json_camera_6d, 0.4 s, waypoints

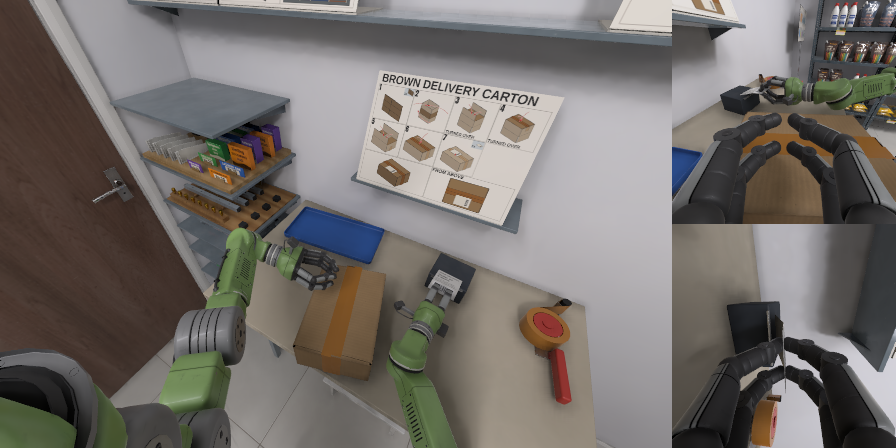R 306 199 789, 58 -46 67, 8 -79 -60, 0, tips 18 -5 146, 18 5 147, -18 6 145, -18 -4 146. L -13 141 740, 94 34 0, -24 66 -71, 6, tips 19 11 146, 18 -11 147, -18 -11 147, -18 11 147. Base. Camera 789, 0 -73 -68
{"right": {"position": [0.306, 0.199, 0.789], "rotation": [-0.810, -0.402, 0.427, 0.075, -0.793, -0.604], "gripper": 0.000, "thumb": [0.018, -0.005, 0.146], "index": [0.018, 0.005, 0.147], "middle": [-0.018, 0.006, 0.145], "ring": [-0.018, -0.004, 0.146]}, "left": {"position": [-0.013, 0.141, 0.740], "rotation": [0.244, -0.668, -0.704, -0.237, 0.662, -0.711], "gripper": 0.006, "thumb": [0.019, 0.011, 0.146], "index": [0.018, -0.011, 0.147], "middle": [-0.018, -0.011, 0.147], "ring": [-0.018, 0.011, 0.147]}, "base": [0.000, 0.000, 0.000]}

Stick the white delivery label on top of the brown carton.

{"right": {"position": [0.239, 0.181, 0.722], "rotation": [-0.873, -0.335, 0.355, 0.086, -0.822, -0.563], "gripper": 0.000, "thumb": [0.018, 0.019, 0.132], "index": [0.018, -0.031, 0.121], "middle": [-0.018, -0.026, 0.124], "ring": [-0.018, 0.028, 0.124]}, "left": {"position": [-0.013, 0.141, 0.741], "rotation": [0.244, -0.668, -0.703, -0.237, 0.662, -0.711], "gripper": 0.006, "thumb": [0.019, 0.010, 0.146], "index": [0.018, -0.011, 0.147], "middle": [-0.018, -0.011, 0.147], "ring": [-0.018, 0.011, 0.147]}, "base": [0.000, 0.000, 0.000]}
